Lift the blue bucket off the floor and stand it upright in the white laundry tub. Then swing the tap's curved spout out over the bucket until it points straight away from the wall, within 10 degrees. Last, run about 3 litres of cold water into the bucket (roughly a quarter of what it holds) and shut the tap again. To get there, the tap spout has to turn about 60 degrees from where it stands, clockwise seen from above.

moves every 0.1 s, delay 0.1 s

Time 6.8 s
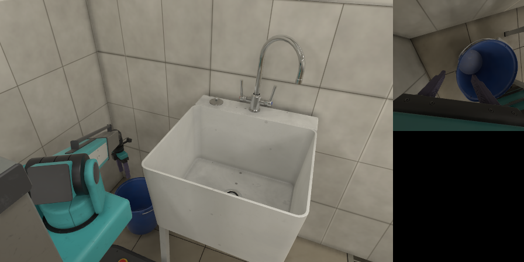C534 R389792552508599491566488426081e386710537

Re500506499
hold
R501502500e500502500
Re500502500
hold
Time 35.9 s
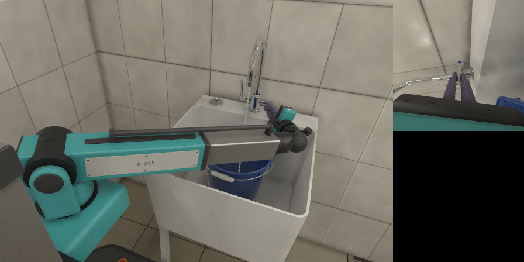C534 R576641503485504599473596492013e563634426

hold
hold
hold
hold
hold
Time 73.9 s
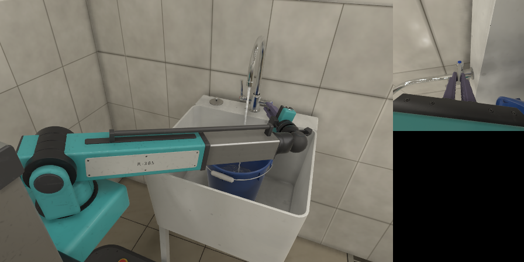C534 R576641503486504599473596492013e562634426

hold
hold
hold
hold
hold
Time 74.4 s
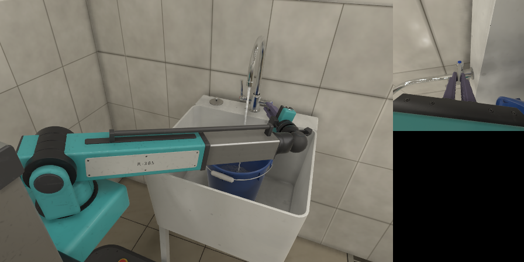C534 R576641503486504599473596492013e562634426

hold
hold
hold
hold
hold
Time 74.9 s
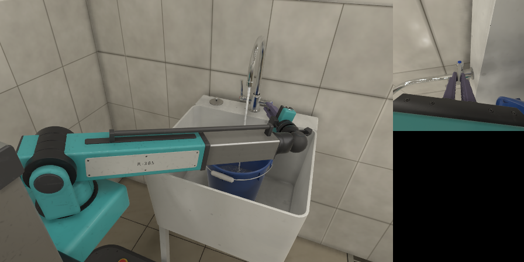C534 R576641503486504599473596492013e562634426

hold
hold
hold
hold
hold
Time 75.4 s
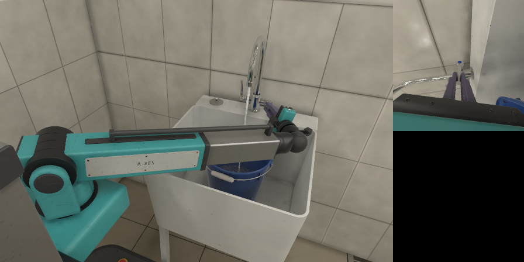C534 R576641503486504599473596492013e562634426

hold
hold
hold
hold
hold
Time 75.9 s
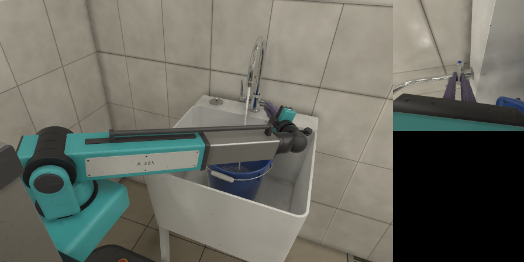C534 R576641503486504599473596492013e562634426

hold
hold
hold
hold
hold
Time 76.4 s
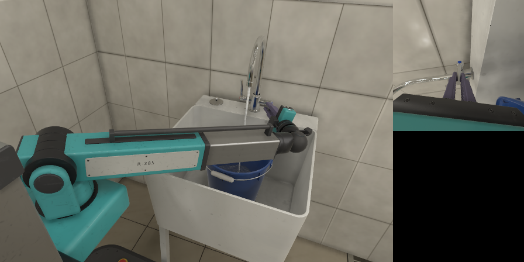C534 R576641503486504599473596492013e562634426

hold
hold
hold
hold
hold
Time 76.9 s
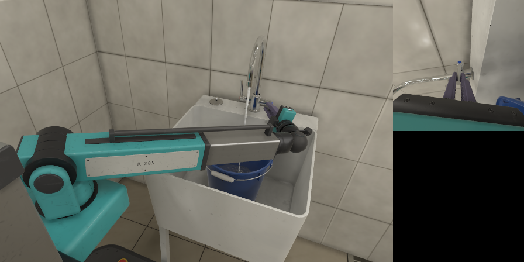C534 R576641503486504599473596492013e562634426

hold
hold
hold
R502497502501501503500
R502496502500502506500
